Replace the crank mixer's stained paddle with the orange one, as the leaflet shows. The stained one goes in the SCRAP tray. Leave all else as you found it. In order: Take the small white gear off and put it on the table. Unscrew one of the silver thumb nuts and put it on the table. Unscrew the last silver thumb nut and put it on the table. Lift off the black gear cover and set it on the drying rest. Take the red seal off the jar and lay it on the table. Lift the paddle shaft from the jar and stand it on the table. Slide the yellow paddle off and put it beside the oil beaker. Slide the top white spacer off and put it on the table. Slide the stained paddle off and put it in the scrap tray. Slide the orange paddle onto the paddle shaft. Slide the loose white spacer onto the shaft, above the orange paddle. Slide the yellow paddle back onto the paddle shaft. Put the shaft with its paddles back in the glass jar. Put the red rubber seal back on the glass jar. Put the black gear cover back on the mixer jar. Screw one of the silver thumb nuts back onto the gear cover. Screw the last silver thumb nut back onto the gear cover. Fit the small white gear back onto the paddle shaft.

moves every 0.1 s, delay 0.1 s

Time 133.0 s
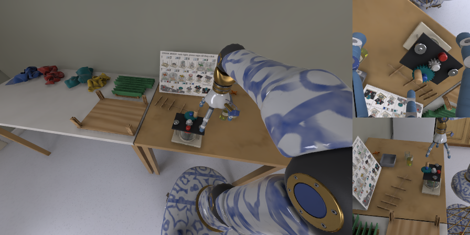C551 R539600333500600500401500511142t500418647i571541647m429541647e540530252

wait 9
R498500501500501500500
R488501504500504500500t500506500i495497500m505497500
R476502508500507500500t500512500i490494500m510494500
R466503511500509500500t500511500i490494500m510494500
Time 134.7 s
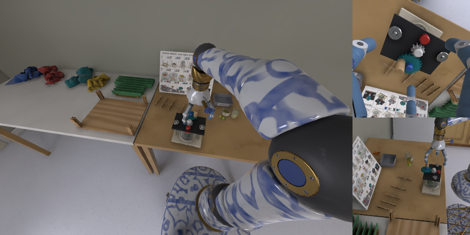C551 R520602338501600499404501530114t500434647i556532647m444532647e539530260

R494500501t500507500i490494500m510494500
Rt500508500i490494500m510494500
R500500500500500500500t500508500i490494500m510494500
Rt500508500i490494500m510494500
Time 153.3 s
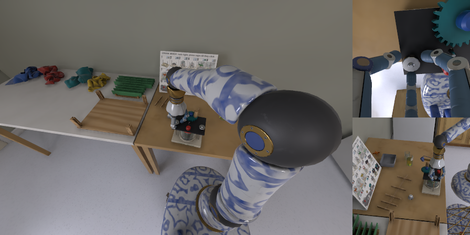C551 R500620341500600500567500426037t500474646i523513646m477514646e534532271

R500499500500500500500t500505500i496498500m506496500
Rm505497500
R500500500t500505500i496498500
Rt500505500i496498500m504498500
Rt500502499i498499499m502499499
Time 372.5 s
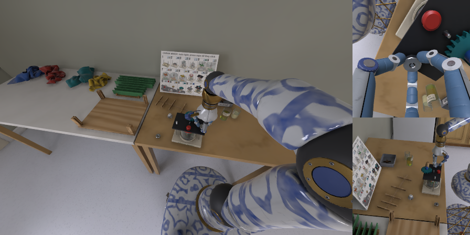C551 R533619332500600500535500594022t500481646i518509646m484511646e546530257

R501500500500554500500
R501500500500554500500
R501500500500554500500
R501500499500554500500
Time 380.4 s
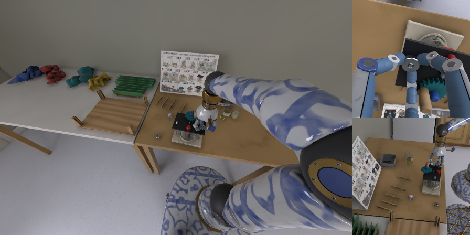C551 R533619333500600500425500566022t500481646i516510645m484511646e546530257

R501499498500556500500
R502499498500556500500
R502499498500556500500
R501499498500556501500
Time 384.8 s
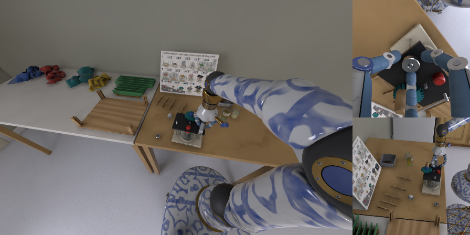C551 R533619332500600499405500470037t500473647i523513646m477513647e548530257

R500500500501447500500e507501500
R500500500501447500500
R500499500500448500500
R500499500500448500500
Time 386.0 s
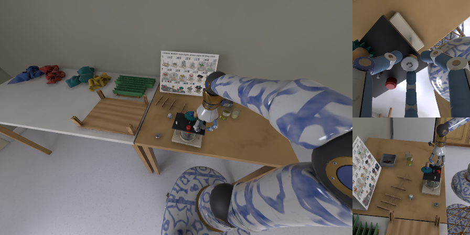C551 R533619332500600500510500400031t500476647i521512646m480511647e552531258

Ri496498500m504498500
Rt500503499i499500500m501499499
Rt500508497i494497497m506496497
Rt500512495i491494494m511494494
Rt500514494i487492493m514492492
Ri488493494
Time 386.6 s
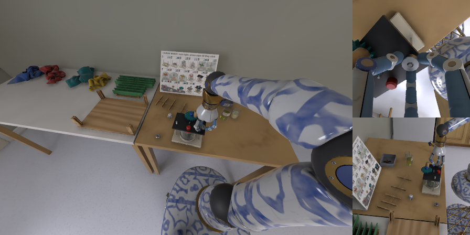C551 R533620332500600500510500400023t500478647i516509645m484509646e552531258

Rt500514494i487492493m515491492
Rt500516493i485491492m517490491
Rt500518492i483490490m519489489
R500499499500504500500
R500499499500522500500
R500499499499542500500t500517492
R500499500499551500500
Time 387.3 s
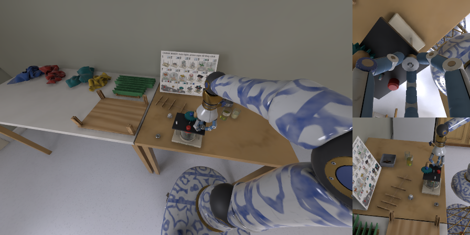C551 R533620332500600500488500401023t500479646i517508645m484510646e551530257

R501499500500553500500
R501499499500554500500
R501499499499554500500i482492491m518486489e500500500
R501499499499553500500
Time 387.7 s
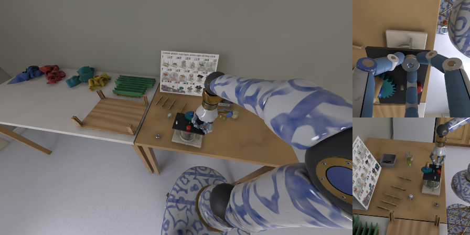C551 R533620332500600500421500439023t500479646i517508645m484511646e549530257

R501499499500553500500
R501499499500554500500
R501499499499554500500
R501499499499553500500
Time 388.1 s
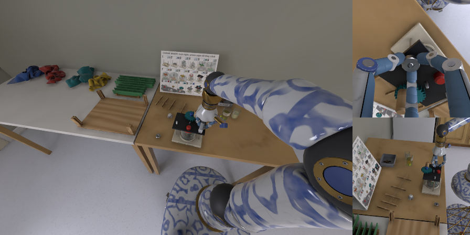C551 R533620332500600500401500513023t500480646i516509646m484511646e548530257

R501499499500553500500
R501499499500553500500
R501499499500553501500t500515493i482492490m518485488
R501499499500553501500
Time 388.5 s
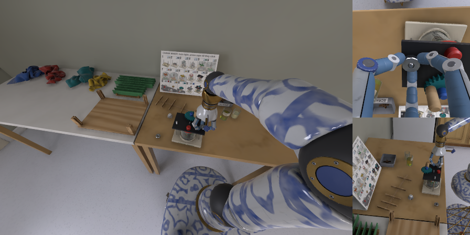C551 R533620333500600500431500573023t500480646i516510646m484511646e547530257

R501499498500554500500
R501499499499554500500
R501499499499553500500
R501499499500553500500i481491489m518484487
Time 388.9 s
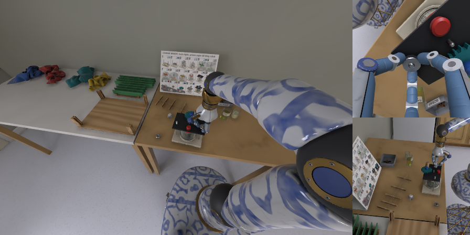C551 R533620333500600500513500599023t500481646i517510646m484511646e545530257

R501499498500553500500
R501499498500554501500
R501499499500554501500i480492489
R501499498500553500500
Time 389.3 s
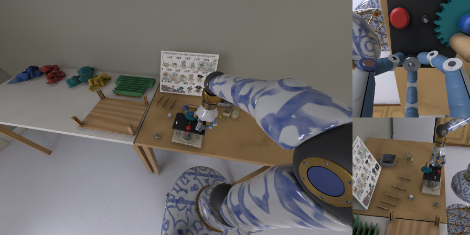C551 R533620332500600500580500560023t500481646i517510646m485511646e545530256

R501499498499553500500
R501499498499553500500
R500499498500553500500t500515493i479494489m516484488
R500499498500554500500
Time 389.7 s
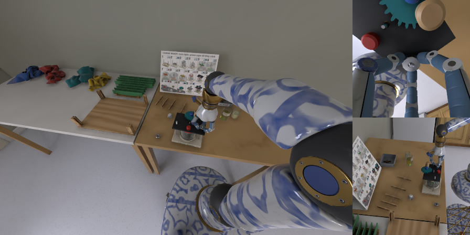C551 R533620332500600500599500486023t500480646i517509646m485511646e544530256

R500499498500554500500
R500499498500553500500
R500499498500549500500t500512495i485495493m513489492e503500500
R500499499499531500500t500504498i495499498m505496498
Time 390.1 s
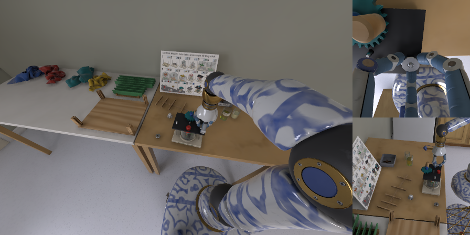C551 R533620332500600500560500420023t500479646i516509645m484509646e544530256

Rt500500499i501500500m500501500
R500500499500501500500t500499500i502501500m499501500
R500500499500495500500t500499500i502502500
R500499499500476500500t500499500m498501500
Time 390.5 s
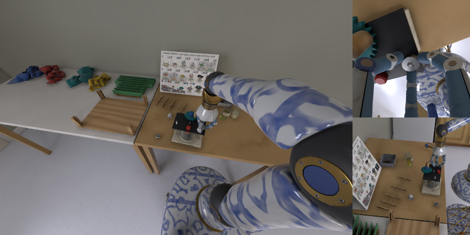C551 R533620332500600500545500411027t500477647i518509646m482511646e544530257

R500500500500456500500t500497500i503502500m497502500
R500500500500446500500t500497499
R500500500500444500500t500498500i502501500m497502500
R500499500500445500500i502501501m497501500
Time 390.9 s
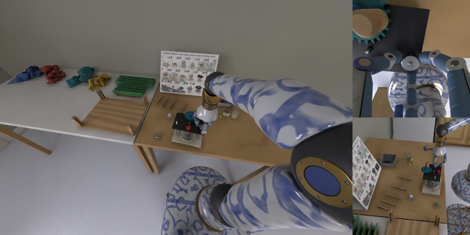C551 R533620332500600500590500456033t500474646i521512646m480512646e544530257

R500500500500445500500i502501501
R500500500500444500500i502501501
R500500500500444500500i501501500
R500499500500445500500
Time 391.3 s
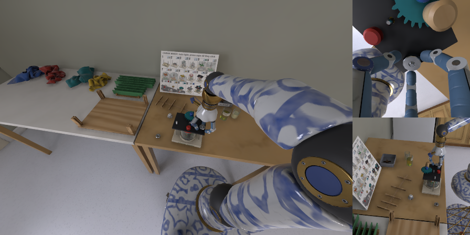C551 R533620332500600500593500536036t500474647i523513647m477513646e545530257

R500500500500445500500
R500500500500444500500
R500500500500444500500
R500499500500445500500e505500501
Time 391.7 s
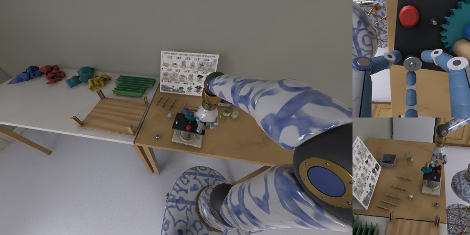C551 R533620332500600500537500593037t500474647i523513646m477513646e545530257

R500499500500445500500
R500500500500444500500
R500500500500445500500
R500500500500445500500
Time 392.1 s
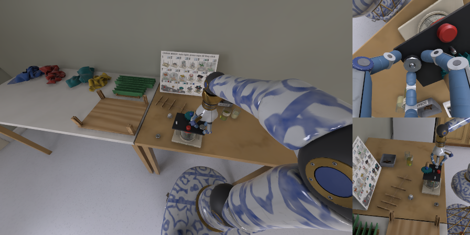C551 R533620332500600500456500590037t500474647i523513646m477513646e547530257

R500500500500444500500
R501500500500444500500
R500499500500445500500
R500499500500445500500e505501501
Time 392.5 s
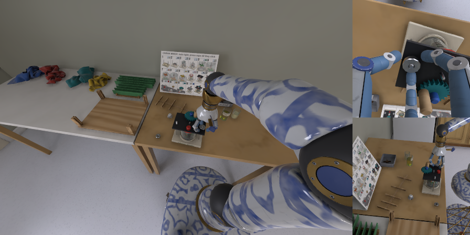C551 R533620332500600500404500529037t500474647i523513646m477513646e547530257

R500500500501445499500
R500500500501444500500
R500500500500444500500
R500500501500445499500
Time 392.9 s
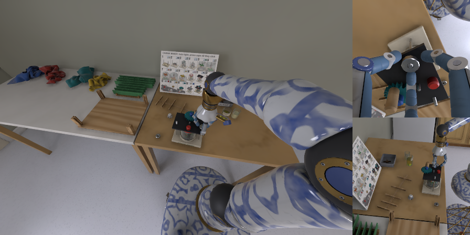C551 R533620332500600500414500449037t500474647i523513646m477513646e549530257

R500500500500445499500
R500499500500444500500e508501501
R500499500500448500500
R500500500500468500500
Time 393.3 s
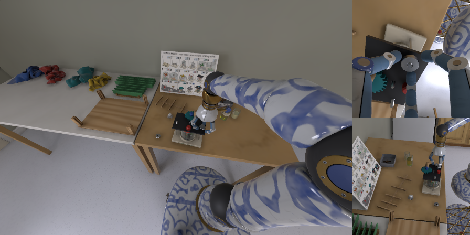C551 R533619332500600499479499402037t500474647i523513646m477513646e551530258

R500500500500488500500
hold
Rt500503500i498499500m502499500
Rt500505500i496498500m504498500
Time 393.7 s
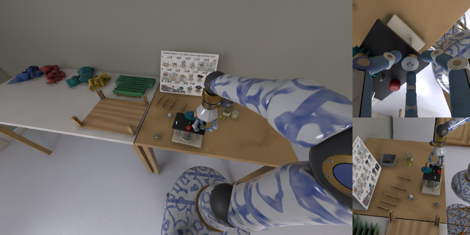C551 R533620332500600499498499400037t500474647i523513646m477513646e551531258

Rt500505500
Rt500505500i496498500m504498500
Rt500500499i496498500m504498500
Ri496498500m504498500
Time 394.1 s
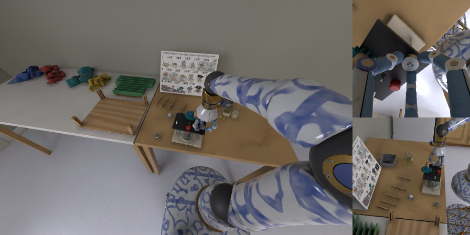C551 R533619332500600500498500400028t500478647i519511646m481511646e551531258

Rt500507497i494496497m506496497
Rt500514495i488493493m512493493
Rt500517494i485491491m516491491
Rt500513495i489493494m512492493
Rt500512495
Rt500513494i487492492m513491492
Rt500515493i485491491m516490491
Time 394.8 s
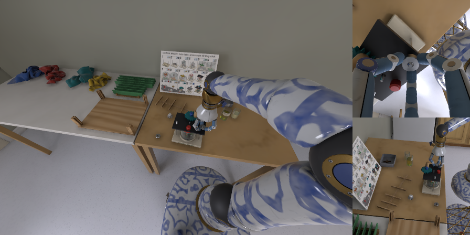C551 R533620332500600500498500400023t500479646i516510646m483510646e551531258

R501500499500504500500t500517493i484490490m517488490
R501500499500523500500t500514494i487491492m514490492
R500499499500544500500t500516493i485490491m516489490
R500499500500554500500i485489491m517489490
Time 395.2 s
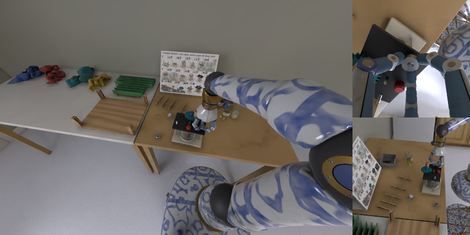C551 R533620332500600500466500406023t500479646i515510645m483510646e551530258

R501500500500556500500
R501500499500557501500
R501499499499557501500
R501499499499556500500
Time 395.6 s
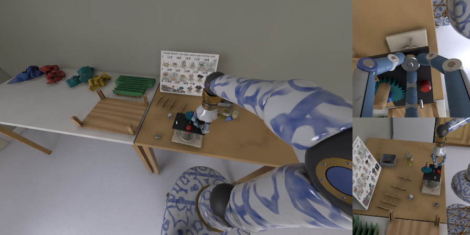C551 R533620332500600500408500462023t500480646i515510645m483511646e549530257

R501500499499556500500m518487489
R501500499500557500500
R501500499500557500500
R501500499500556501500
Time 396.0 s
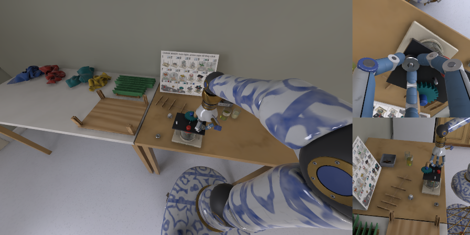C551 R533620333501600500409500542023t500480646i515510645m483511646e547530257

R501500499499556501500
R501500498499556500500
R501500498500557500500
R501500498500557500500i485487490m517486489
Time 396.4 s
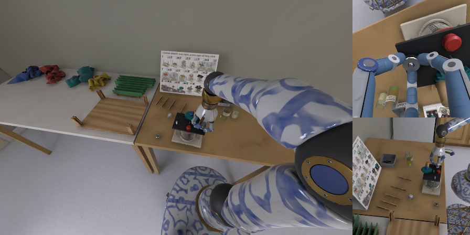C551 R533620333500600500470500595023t500481646i516511646m484512646e546530257

R501500498500556501500
R500500499500556501500
R500500498500556500500
R500500499499556500500
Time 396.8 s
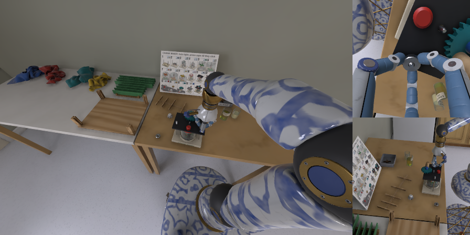C551 R533620332500600500550500587023t500481646i517510646m484511646e545530257

R500500499500557500500
R500500499500557500500
R500500499500556500500e503500499
R500500499500556500500i482488489m515486490
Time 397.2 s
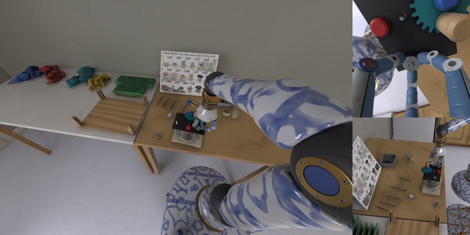C551 R533620332500600500598500521023t500480646i517509646m484511645e545530257

R500500499500556500500
R500500499500556500500
R500500499500556500500
R500500499500556500500
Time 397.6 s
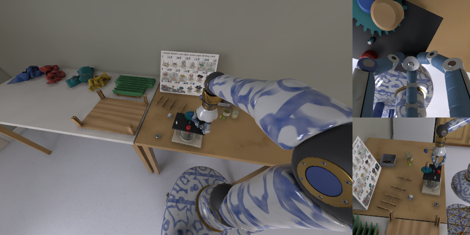C551 R533620332500600500582500443023t500480646i517509645m484510645e544530257

R500500500500552500500t500512495i486492493m512490493
R500500500500533500500t500504498i495497498m504497498
Rt500499500i501500500m500501500
Ri502501500m499501500
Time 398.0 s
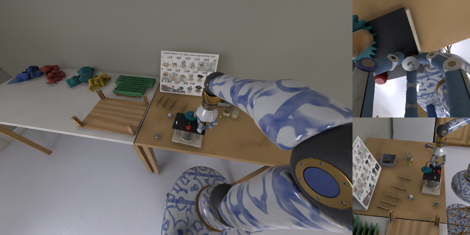C551 R533620332500600500544500410025t500478647i517509646m483511646e544530257

R500500500500495500500t500499500i502501500m499501500
R500500500500476500500t500498500i502501500m498501500
R501500500500457500500t500496500i503502500m497502500
R500500500500448500500m497501500
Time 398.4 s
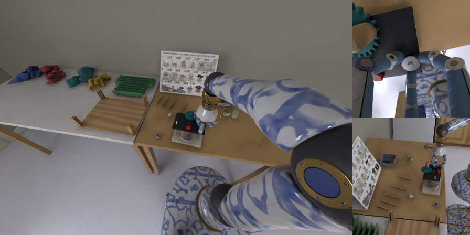C551 R533620332500600500571500430030t500476647i520511646m481512646e544530257

R500500500500447500500
R500499500500447500500i502501500m498500500
R500499500500447500500i501501501m498501501
R500500500500446500500i501501501
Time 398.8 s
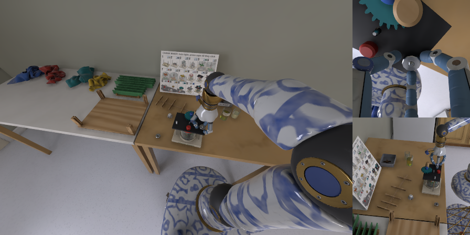C551 R533620332500600500600500501035t500473647i522512646m479513646e544530257

R500500500500446500500i501501501m498501501
R500500500500447500500m499500500
R500500500500447500500
R500500500500446500500e505500501
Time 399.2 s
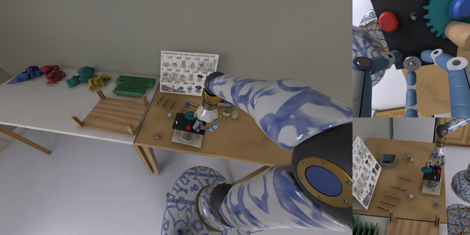C551 R533620332500600500569500572037t500473647i523513647m477513647e544530257

R501500500500446500500
R500500500500447500500
R500499500500447500500
R500499500500447500500
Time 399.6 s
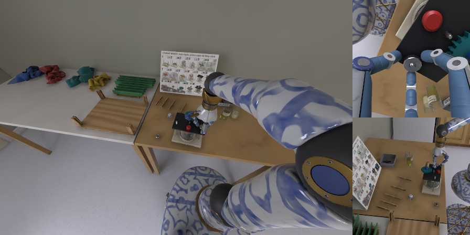C551 R533620332500600500506500600037t500473647i523513647m477513647e546530257

R500500500500446500500
R500500500501446500500
R500500500501447500500
R500500500500447500500
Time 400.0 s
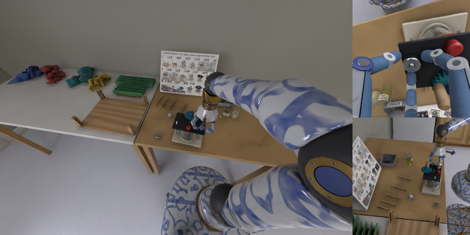C551 R533620332500600500426500567037t500473647i523513647m477513647e547530257

R500500500500446499500
R500499500500447499500
R500499500500447500500e506500501
R500500500500446500500
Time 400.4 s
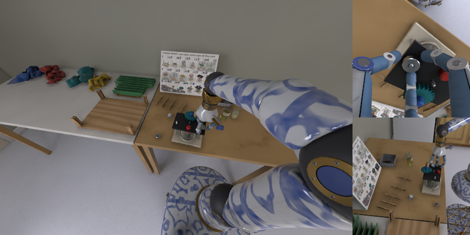C551 R533620332500600500400500494037t500473647i523513647m477513647e548530257

R500500500500446500500
R500500500500447500500
R500500500500447500500
R500500500501447500500
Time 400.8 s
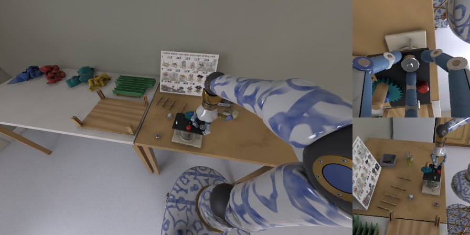C551 R533620332500600499434499425037t500473647i523513647m477513647e549530258

R500500500501450500500
R501500500500468500500
hold
R500499500
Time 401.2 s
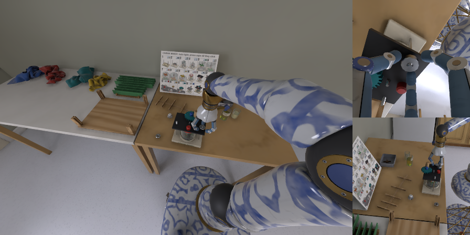C551 R533620332500600499477499403037t500473647i523513647m477513647e550530258

Rt500503500i497499500m502499500
Rt500506500i495498500m504498500
Ri495497500
Rt500506500i495497500m504498500
Rt500500499m504497500
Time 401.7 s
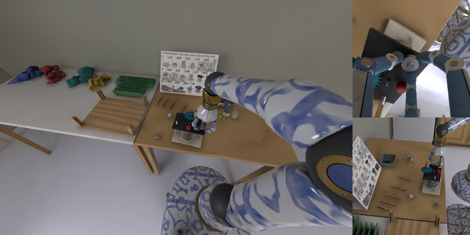C551 R533620332500600500476499403028t500478647i519511647m480512647e550530258

Rt500504499i497498499m503498499
Rt500509496i491495495m509494495
Rt500515493i485491491m515491491
Rt500516492i483490490m517490490
Rt500512495i489493494m512492494
hold
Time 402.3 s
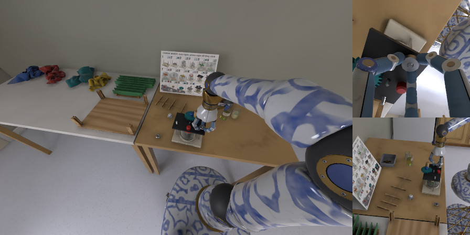C551 R533620332500600500476499403023t500479646i515509646m483511646e550530258

hold
R500499499500523500500
R500500499500546500500
R500500500500555500500t500513494i488492493m512491493
R500500500500555500500t500515493i486491492m514489491
